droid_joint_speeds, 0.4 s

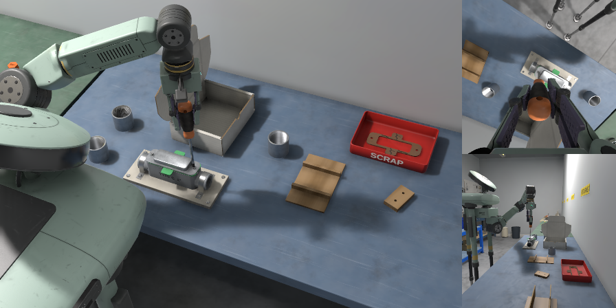R joints -60 120 56 108 48 107 86, 570 -46 241, -1 0 -100, -49 87 0, 31. Torso joints 590. Base. Camera -342 -640 1249, 61 32 -72, 43 -90 -5

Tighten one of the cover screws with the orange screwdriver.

[0.01, 0.00, -0.01, 0.01, 0.01, 0.00, -2.17, 1.00, -0.001, 0.000, 0.000, 0.000]
